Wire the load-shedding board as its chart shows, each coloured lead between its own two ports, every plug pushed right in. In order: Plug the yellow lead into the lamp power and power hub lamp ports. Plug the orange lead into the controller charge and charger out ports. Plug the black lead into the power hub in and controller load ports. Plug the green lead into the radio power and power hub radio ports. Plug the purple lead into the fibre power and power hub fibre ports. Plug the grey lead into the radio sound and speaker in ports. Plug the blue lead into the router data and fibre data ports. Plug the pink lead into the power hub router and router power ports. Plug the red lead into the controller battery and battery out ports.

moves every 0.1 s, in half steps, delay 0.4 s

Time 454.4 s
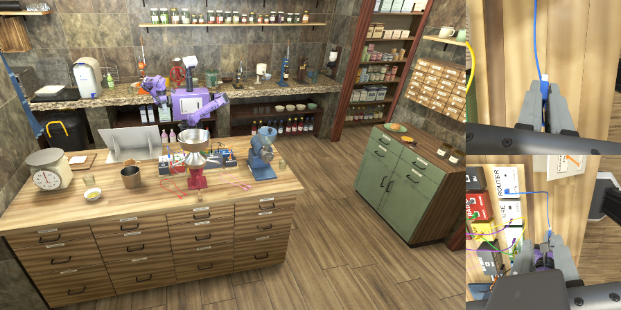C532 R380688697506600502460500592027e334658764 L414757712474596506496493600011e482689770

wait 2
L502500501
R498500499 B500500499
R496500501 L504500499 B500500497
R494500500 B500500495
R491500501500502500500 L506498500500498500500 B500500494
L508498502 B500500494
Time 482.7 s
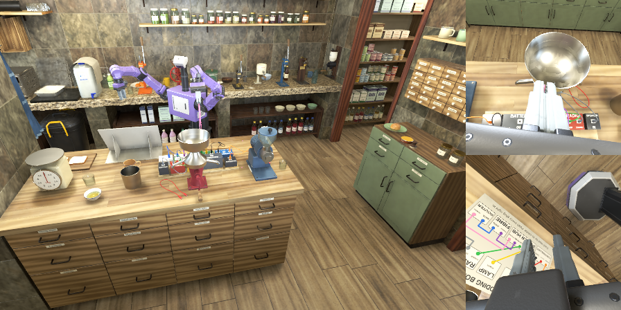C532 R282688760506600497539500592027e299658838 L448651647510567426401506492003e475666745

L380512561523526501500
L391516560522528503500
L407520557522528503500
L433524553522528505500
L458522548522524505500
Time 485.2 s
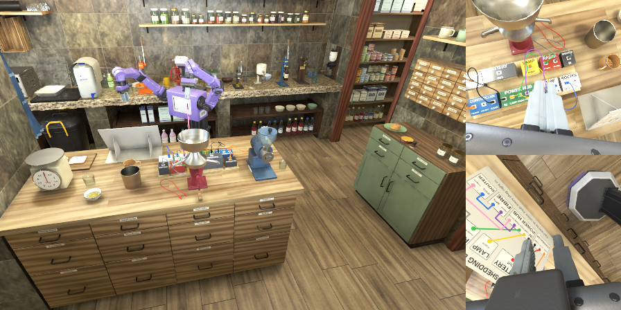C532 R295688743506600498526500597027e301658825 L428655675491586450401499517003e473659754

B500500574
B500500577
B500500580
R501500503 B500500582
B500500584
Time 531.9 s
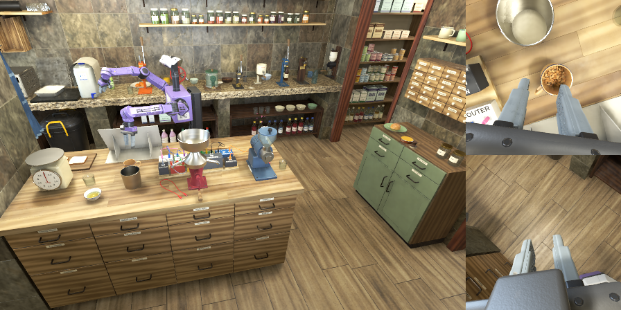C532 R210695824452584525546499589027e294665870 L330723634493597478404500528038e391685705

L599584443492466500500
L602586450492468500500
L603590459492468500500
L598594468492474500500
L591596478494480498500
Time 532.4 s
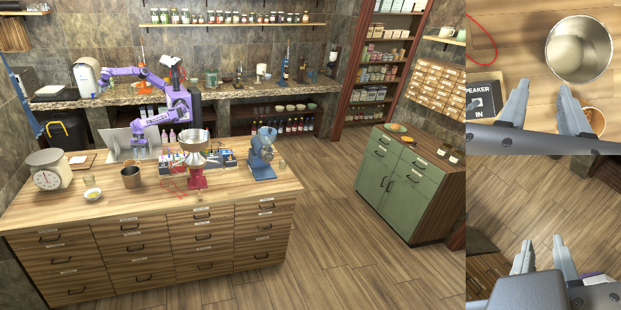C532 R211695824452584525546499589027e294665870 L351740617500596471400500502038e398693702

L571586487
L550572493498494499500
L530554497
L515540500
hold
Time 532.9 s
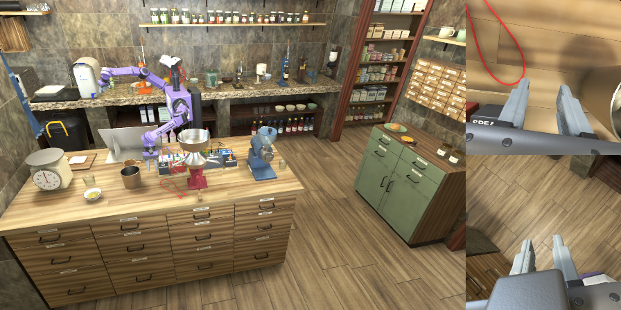C532 R211695824452584525546499589027e294665870 L371759608506594467402500481038e406703701

L502510501
hold
hold
hold
L502514492500500500484
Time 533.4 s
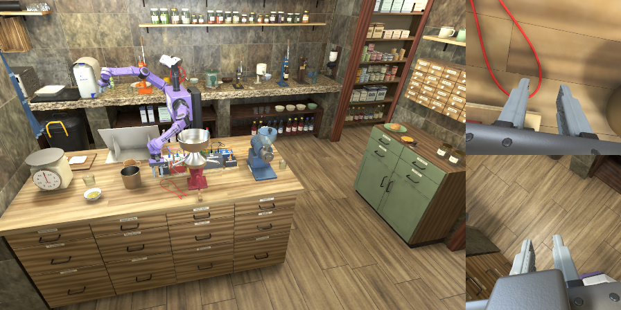C532 R210695824452584525546499589027e294665870 L378770607507594466402500479038e410707701

L507526485
L508534480
L508534480
L505530485
L505528491
L502524494
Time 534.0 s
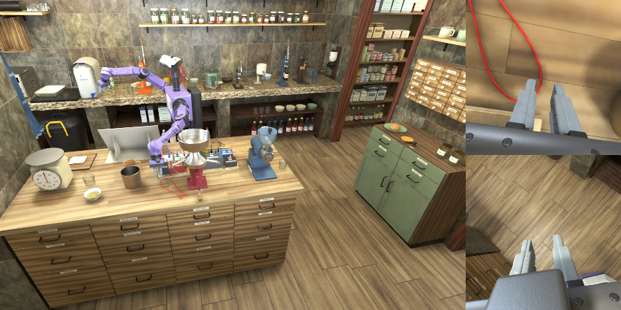C532 R211695824452584525546499589027e294665870 L379772607507594467402500479022e408707701

L501520496
L501514498
hold
hold
L502504501502500501478
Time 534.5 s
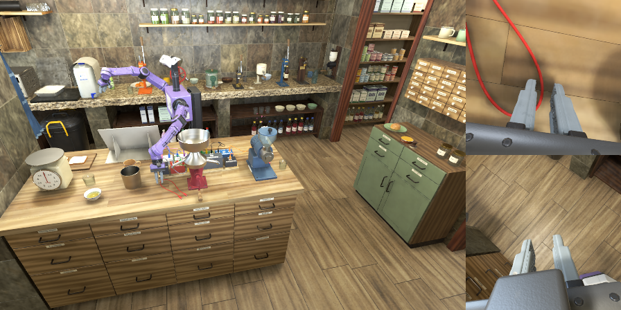C532 R210695824452584525546499589027e294665870 L380779604507594467402500479022e402709700

hold
hold
hold
hold
hold
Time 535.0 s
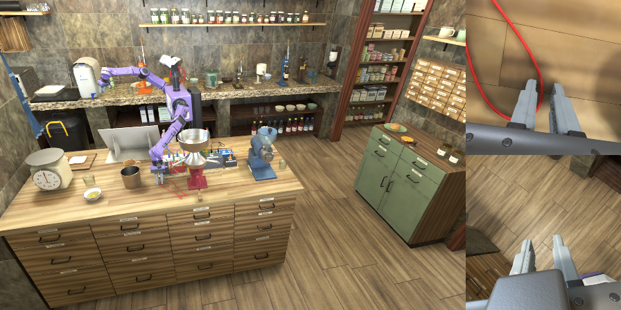C532 R210695824452584525546499589027e294665870 L380780603507594466402500479021e400709700

L500500500498500499500
L500496500498502499500
L500492500
L500488500498502499500
L497484501498504499500
L497480501
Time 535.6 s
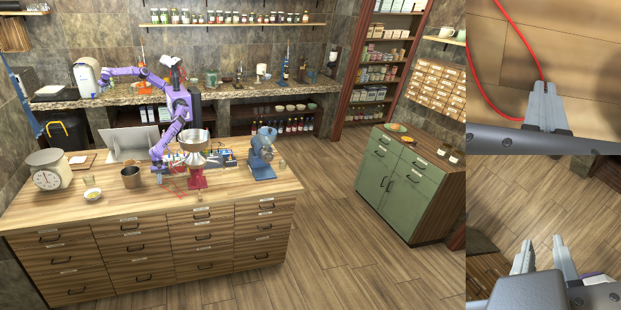C532 R210695824452584525546499589027e294665870 L380780604507594467402500479003e400710700

L498480499496504499500
L500480500
L500480500496504499500
L497478501
L497472501496504499500
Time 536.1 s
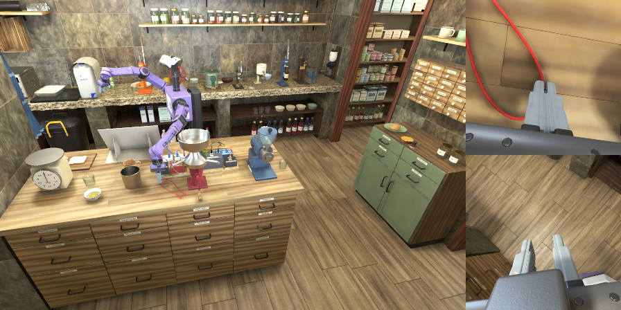C532 R210695824452584525546499589027e294665870 L380778603507594465402500481003e403708700

L497466501494506498500
L497460501494506498500
L497456501494506498500
L495442503490506499500
L493426502488508498500
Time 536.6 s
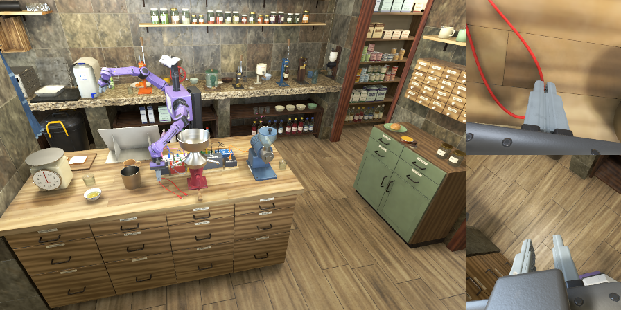C532 R211695824452584525546499589027e294665870 L380773603506593463401500483003e406707701

L491412503484506499500
L490406505484504497500
L489404507482500497500
L487402507482496497500
L487398507480492498500
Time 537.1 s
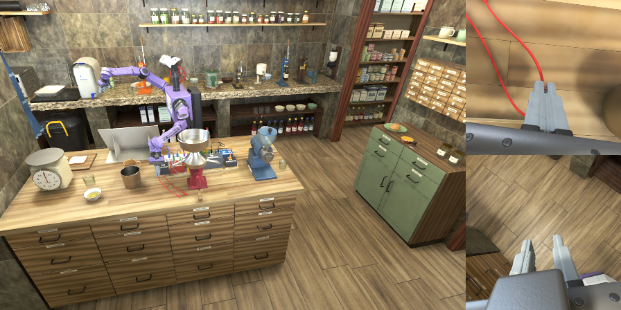C532 R210695824452584525546499589027e294665870 L379763604505590458401500488003e413708702

L486392506478488497500
L485384508476486497500
L483372507475484494500
L481364509475482494500
L479354508473482494500
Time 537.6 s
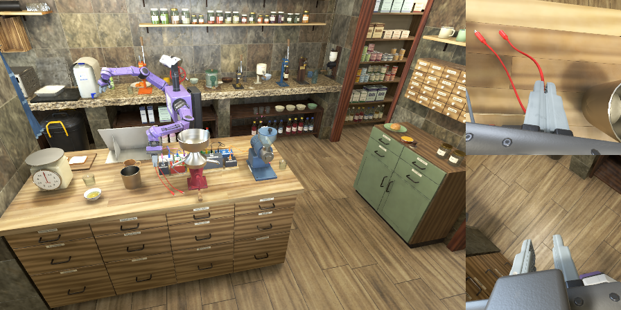C532 R210695824452584525546499589027e294665870 L376744605507584447401500488003e418712703

L478354510475482494500
L480356511477482493500
L484366512481482494500e458428506
L486378512485484495500e454434507
L487396515490488497500
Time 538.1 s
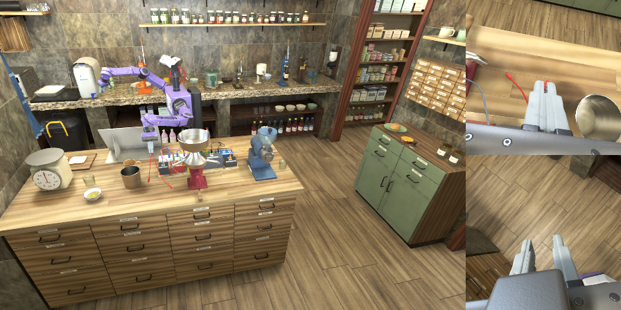C532 R211695824452584525546499589027e294665870 L373718606516574434403500477002e416705703

L491412516496490499500
L493428517500494500500
L495440517504496501500
L493448517506498502500
L490452518506500502500
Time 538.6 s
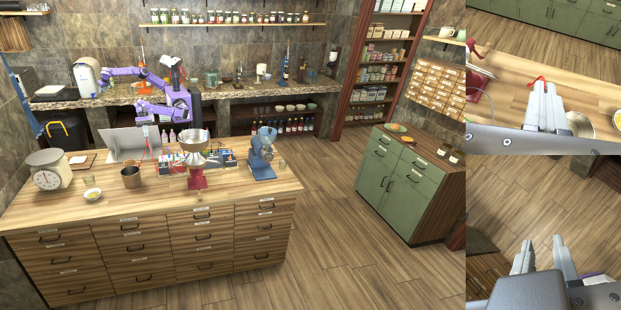C532 R210695824452584525546499589027e294665870 L370691608526564428406500466002e407691704

L484452516506504502500
L479448514
L472442516502508501500
L465440518500510500500
L459438525500514500500
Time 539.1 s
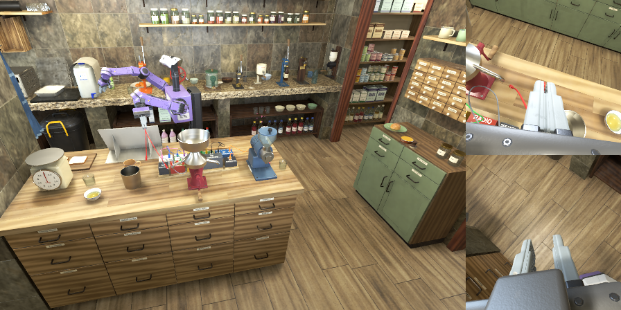C532 R211695824452584525546499589027e294665870 L368679612528566430407500463002e401682706

L454438534500518500500
L450440545504524501500
L447442557508528502500
L443448568511532504500
L440452578516536503500
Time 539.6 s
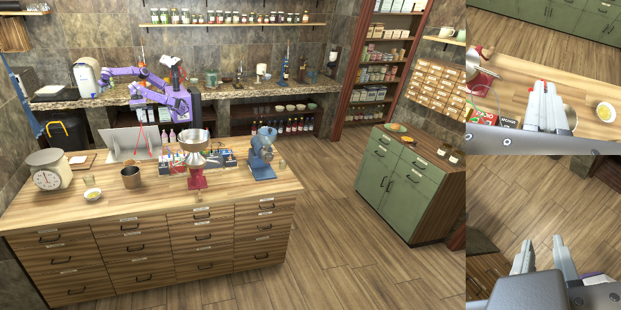C532 R210695824452584525546499589027e294665870 L362668615524567430405500468002e393675710

L441458582518538502500
L445462583519538500500
L451470577517536499500
L458476568517532499500
L469482553513524500500
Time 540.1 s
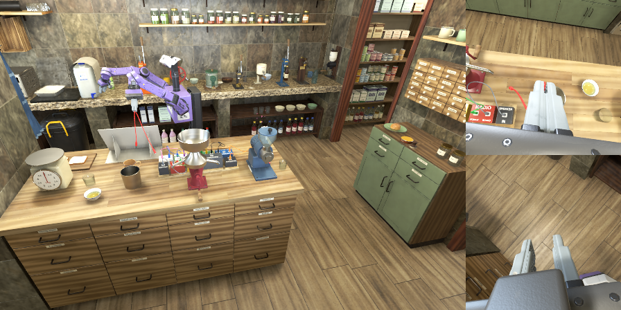C532 R211695824452584525546499589027e294665870 L351656626509571430401500488002e390669714

L478488537510518501500
L487494521
L495498511
hold
hold
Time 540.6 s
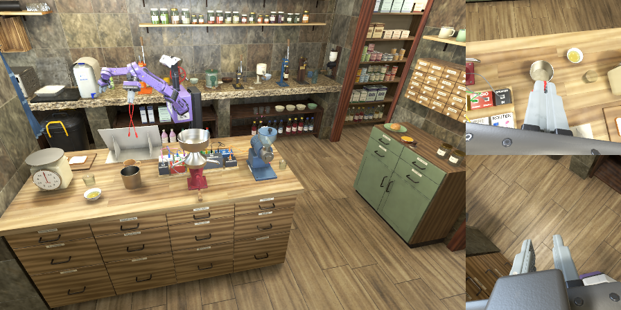C532 R210695824452584525546499589027e294665870 L341650641493579439401501512002e389663719

hold
hold
hold
hold
hold
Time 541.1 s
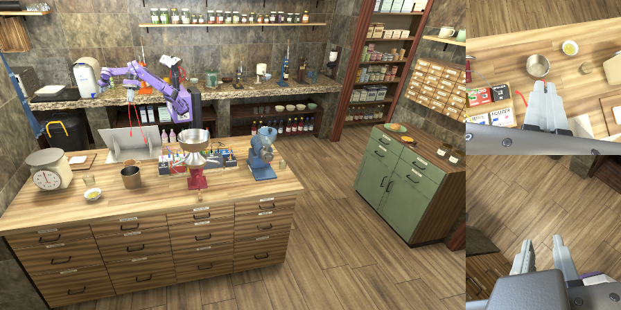C532 R210695824452584525546499589027e294665870 L340649644490580441401500516002e388663719

hold
hold
hold
hold
B500500503
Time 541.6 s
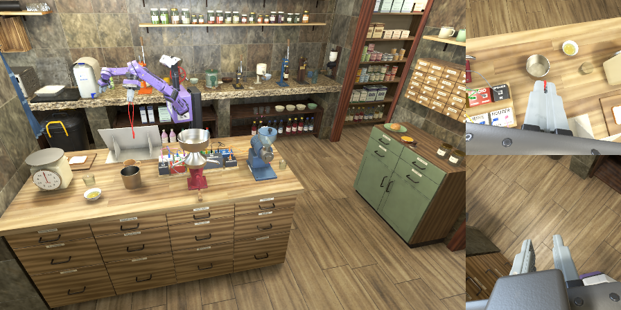C532 R210695824452584525546499589027e294665870 L340649644490580441401500516002e388663719

B500500509
B500500516
B500500521
B500500527
R501500498 L503500499 B500500533
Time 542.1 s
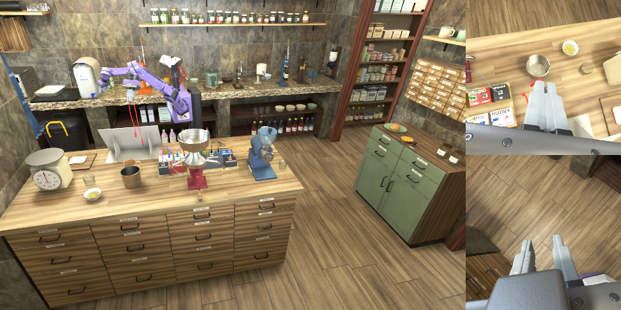C532 R210695824452584525546499589027e294665869 L340649644490580441401500516002e389663719

R501500498 B500500539
L504498499 B500500543
B500500548
R503498499 B500500553
B500500558
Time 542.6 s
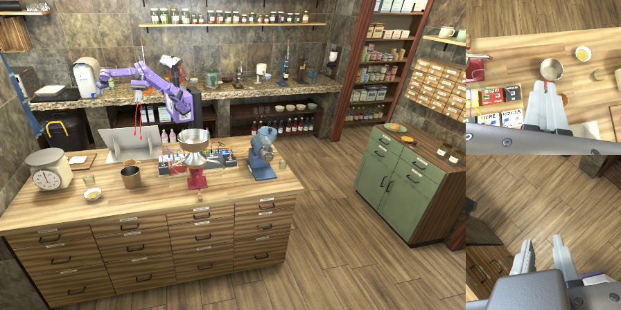C532 R212695808450584521538499593027e291665861 L357649641496580441400500507002e399663720

R503498499 L502500501 B500500563
B500500567
L504500501 B500500570
B500500573
B500500576
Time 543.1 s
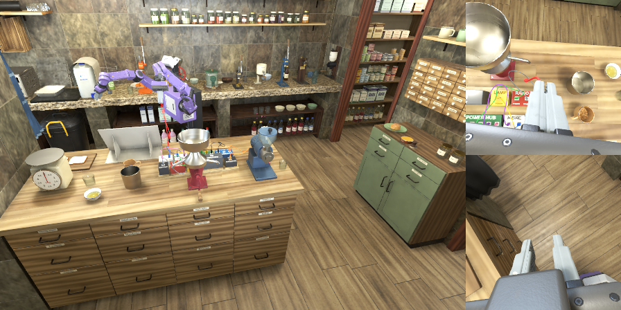C532 R220696776447584511520499598027e288665842 L394649638507580441401500489002e420663724

B500500579
B500500581
R502500501 B500500583
B500500585
B500500586
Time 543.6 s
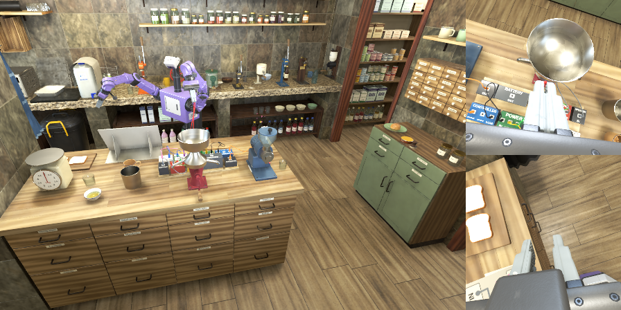C532 R243695733446584497493499600027e290665816 L447649647522580445407500463002e449663737

B500500586
B500500586
B500500587
B500500586
B500500584
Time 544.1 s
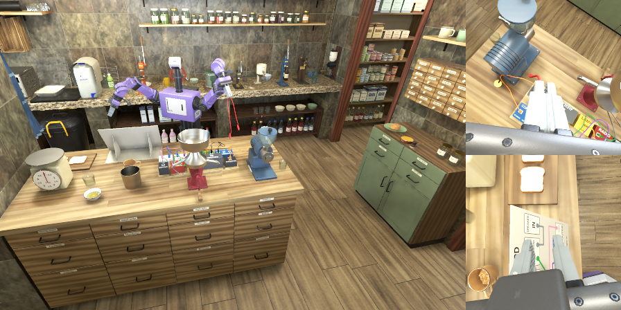C532 R277696697449584482465499594027e301665787 L497649671537580453421500438002e477663761

B500500583
B500500581
B500500579
B500500576
B500500573
